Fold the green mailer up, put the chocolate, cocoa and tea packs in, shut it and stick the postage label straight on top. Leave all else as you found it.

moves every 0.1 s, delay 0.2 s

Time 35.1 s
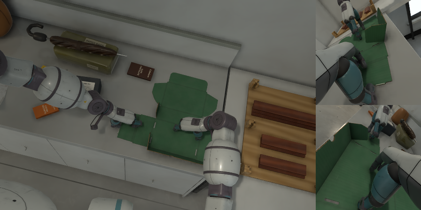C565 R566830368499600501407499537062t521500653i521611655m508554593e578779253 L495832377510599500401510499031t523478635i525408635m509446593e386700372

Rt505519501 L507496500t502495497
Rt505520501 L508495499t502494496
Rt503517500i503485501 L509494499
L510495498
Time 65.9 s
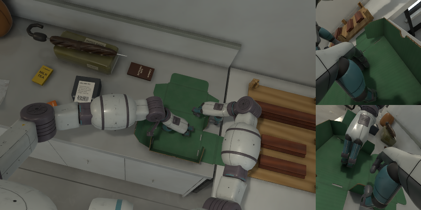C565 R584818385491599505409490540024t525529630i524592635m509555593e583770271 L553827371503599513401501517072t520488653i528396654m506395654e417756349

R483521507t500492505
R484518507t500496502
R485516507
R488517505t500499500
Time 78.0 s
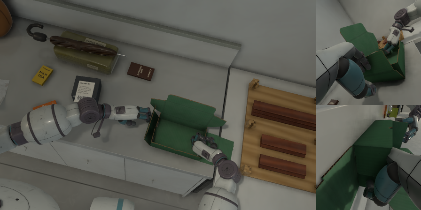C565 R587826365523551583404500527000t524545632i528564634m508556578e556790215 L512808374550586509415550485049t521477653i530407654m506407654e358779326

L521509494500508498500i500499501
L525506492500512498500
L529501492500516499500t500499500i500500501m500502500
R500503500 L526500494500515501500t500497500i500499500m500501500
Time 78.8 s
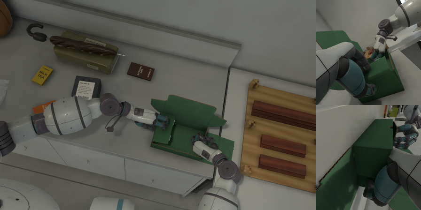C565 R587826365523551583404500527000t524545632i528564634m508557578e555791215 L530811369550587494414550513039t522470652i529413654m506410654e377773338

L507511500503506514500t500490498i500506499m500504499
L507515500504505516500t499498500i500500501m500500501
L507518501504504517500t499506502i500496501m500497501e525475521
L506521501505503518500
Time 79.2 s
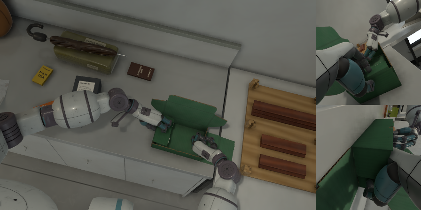C565 R587826365523551583404500527000t524545633i528564634m508557578e555791215 L531815369533594492408534522026t522463651i529419653m506415653e385766345

L503522503505501517500t500499500i500501500m500501500
L499515503504500511500t500497500
L497506502
L495502502500500500500
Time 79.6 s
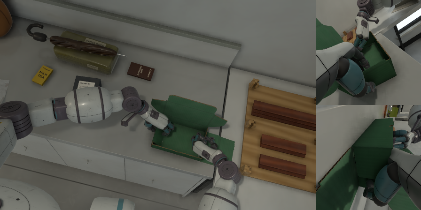C565 R587826365523551583404500527000t524545633i528564634m508556578e555791214 L532823369511599497404512526032t522467652i529415654m506414654e394758351

L495502502
L496502502500500499500
L496502502500500498500t500499500m500502500
L496502502t500498500i500504500
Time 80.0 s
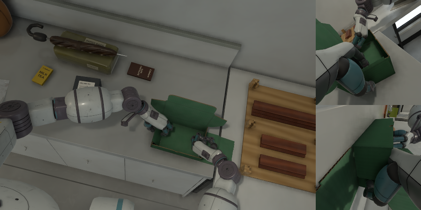C565 R587826365523551583404500527000t524545633i528564634m508556578e555791214 L531823370512599497404512526031t522465652i529414654m506413654e393758351

L496502502t500497499i500505499
L498502502501499504500t500497499i500506499m500503499
L500504501502499508500t500495499i500509499m500505499
L501504500503500511500t500495499i500509499m500505499
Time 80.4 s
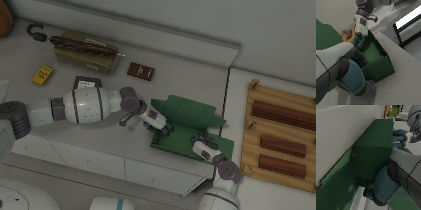C565 R587826365523550583404500527000t524545633i528564634m508556578e555791215 L530824370512599497404512525028t522462652i530414654m505413654e392759351

Rt502515493i503487492 L501505500504500511500t500495499m500505499
Rt501505498i501495498 L501506500504500511500t500494499i500508498m500504499
Rt500499500i500501500 L501507501503500511500t501493498i500508498
L501506501502500507500t501492499m500503500
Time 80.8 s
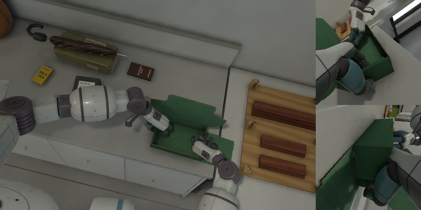C565 R587826365523550583404500527000t524545633i528564634m509556578e555791215 L530824370497600502403496525020t522459651i530420654m505419653e399753354

R501499500t500499500 L500504501t501492498i500507499
R499482498t501499500i500501500 Lt501490497m500502500
R498461497i500501500 Lt501488497i500508499m501503500
R498453496499501502500t500495500i499506500 Lt501487496i500508498m501503499
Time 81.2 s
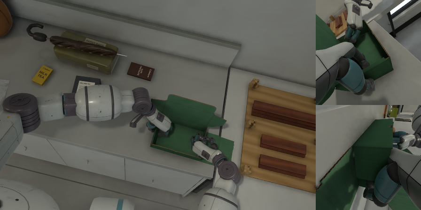C565 R587824364523550583404500527000t524543633i528566634m509556579e556790214 L530825370491600503404490525015t522458651i530423653m505421653e402751355

R497457495498502506500t500491500i498512500m500499506 Lt501486496i500509498m500504499
R492467494497505510500t500489500i498514500m500498509 Lt501486496i500509497m500504499
R485478492495507514500t500489500i498513500m500498509 Lt501485495i499510497
R479488491495507515500t500490501i499512501m500500507 Lt501484495i499510497m500504499
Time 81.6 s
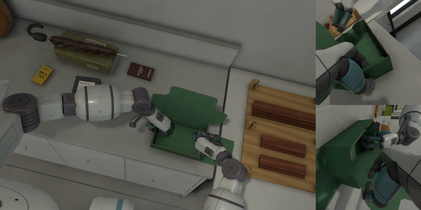C565 R585806362522555581405493531010t524535633i526577634m509555584e561786210 L530825370490599503404490525012t523456651i530425653m506423653e402751355

R476496489495507515500t499489504i498511501m500500505 Lt501483495i499511497
R474501489495508515500t497489510i498511505m500500504 Lt502482494
R474502489495508516500t496489514i497511510 Lt502481494i500513496m500505499
R474503489495507516500t498491514i497509513e480507489 Lt502480493m500506498
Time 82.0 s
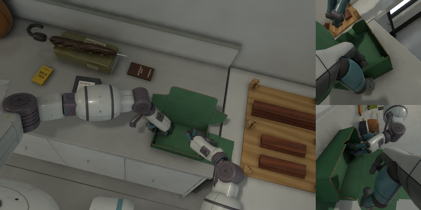C565 R575803357518566573413476543030t523522637i524591637m509554592e557786204 L530825370490599503404490525010t522455651i529426654m506424653e402751355

R475503489495507515500t502494510i498504511e479507489 Li500514495
R475503489495507515500 Lt502478492i500515495m501506498
R475503489495508515500t500499502i500503504
R475503489494508515500t499500500i500503502 Lt502477491i499516494m500507497
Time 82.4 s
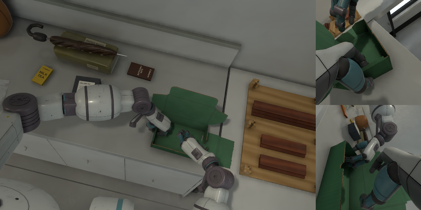C565 R564804352510575566425462554044t523512652i521600651m509554593e548789199 L530825370490599503404490525008t522454651i530426654m506425653e402751355

R475502489495507515500 Lt502476490i499517493m500507497
R475503488495507516500
R475504488495508516500 Lt503475490i500518493m501508497
R475503489494508515500e473505490
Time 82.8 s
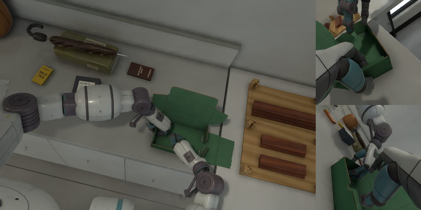C565 R552805346500581559442452566046t522512652i521603653m509554593e540790194 L530825370490599503404490525006t522453651i530427653m506426653e402751355

R475503489494507515500e472505491 Lt503473489i499518493m500508497
R475504492495507515500
R475509497495507514500 Lt503473488i499519492
R475515510496505510500
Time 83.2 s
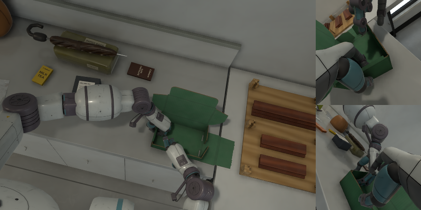C565 R541806341488584552461448576046t522512652i521603653m509554593e528792190 L530825370490599503404490525006t522452651i530427654m506426654e402751355

R476520521498503506500e500505510
R485514518e511500505
R495506506
hold
